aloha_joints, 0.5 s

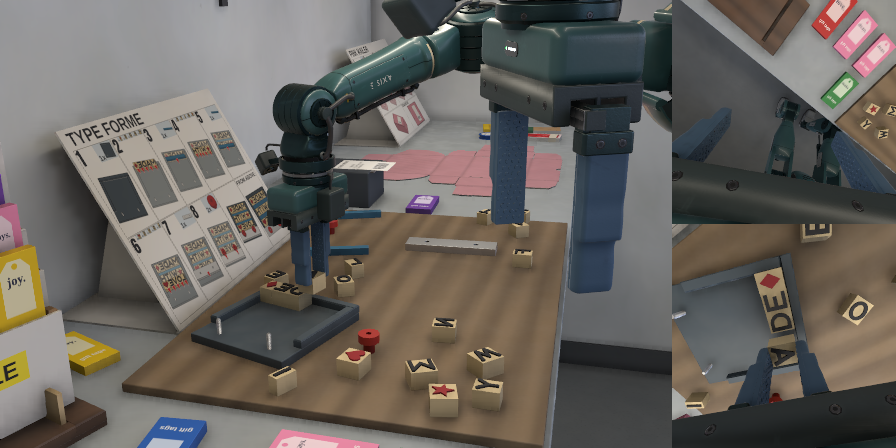R joints 97 38 -109 83 -82 76 75, 532 -220 80, 0 0 -100, -54 -84 0, 27. L joints -21 125 41 118 126 -87 56, 353 269 289, 0 0 -100, 18 -98 0, 110. Torso joints 374. Base. Camera 454 699 430, 5 -95 -30, -100 -4 -3
[-0.371, 2.183, 0.719, 2.061, 2.193, -1.518, 0.984, 1.00, 1.700, 0.662, -1.905, 1.443, -1.429, 1.332, 1.315, 0.24, 0.374, 0.000, 0.000, 0.000]

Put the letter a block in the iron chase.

[-0.372, 2.183, 0.719, 2.060, 2.193, -1.518, 0.983, 1.00, 1.687, 0.662, -1.908, 1.441, -1.439, 1.318, 1.314, 0.16, 0.374, 0.000, 0.000, 0.000]
